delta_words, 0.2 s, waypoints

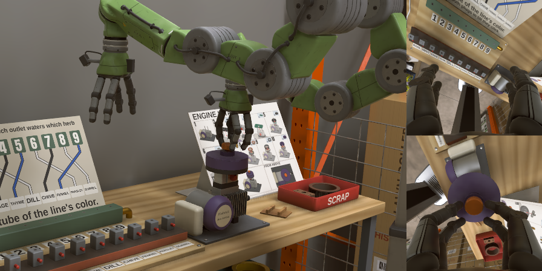R 101 404 1795, 0 100 0, -46 0 89, 38, tips 18 -27 147, 18 27 147, -18 26 146, -18 -26 146. L -202 303 1615, 0 100 0, 30 0 95, 126, tips 18 74 147, 18 -74 147, -18 -74 147, -18 74 147. Base. Camera 635, 1 21 98, 100 -5 0

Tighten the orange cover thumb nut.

R left 8 away 1 ccw 31 close 1t500500500i500500500m500501500r500499500 L right 0 B500500500
